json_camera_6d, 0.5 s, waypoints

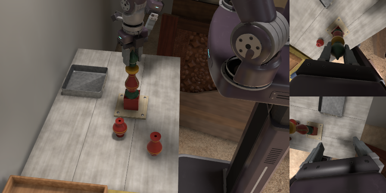R -8 -290 1196, -36 73 58, -28 -68 68, 94. L -45 -134 1054, -4 71 70, 83 -36 42, 40. Base. Camera 889, 4 -72 -70
{"right": {"position": [-0.008, -0.290, 1.196], "rotation": [-0.890, -0.086, -0.447, -0.275, -0.681, 0.678], "gripper": 0.094}, "left": {"position": [-0.045, -0.134, 1.054], "rotation": [-0.555, -0.602, 0.574, 0.831, -0.364, 0.421], "gripper": 0.040}, "base": [0.000, 0.000, 0.000]}

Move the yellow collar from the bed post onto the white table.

{"right": {"position": [-0.019, -0.241, 1.150], "rotation": [-0.845, 0.002, -0.534, -0.407, -0.650, 0.641], "gripper": 0.091}, "left": {"position": [-0.054, -0.152, 1.017], "rotation": [-0.581, -0.604, 0.545, 0.811, -0.378, 0.446], "gripper": 0.030}, "base": [0.000, 0.000, 0.000]}
